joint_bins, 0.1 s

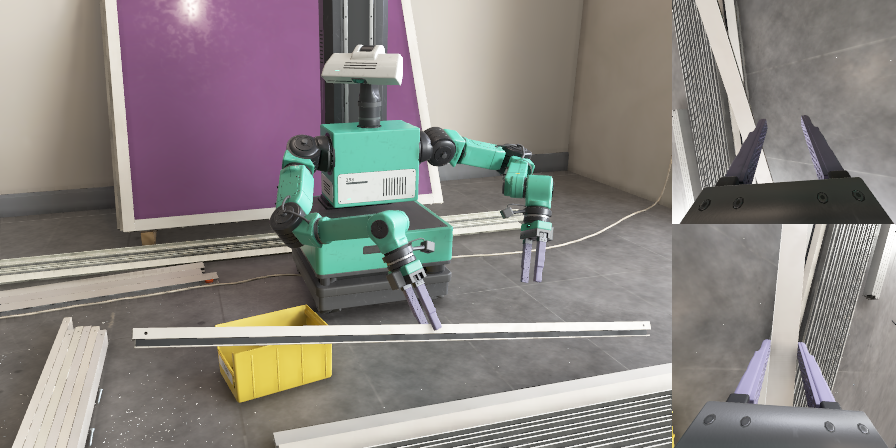R joints 54 22 -56 86 46 -72 126, 618 -42 176, 44 29 -85, 85 16 50, 38. L joints -17 77 8 127 75 -62 120, 457 295 177, 40 -26 -88, -91 0 -41, 50. Torso joints 20. Camera 1699 -517 791, -92 23 -31, 25 97 -2

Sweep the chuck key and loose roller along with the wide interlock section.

134 134 131 134 131 121 122 94 128 128 128 128 128 128 128 159 128
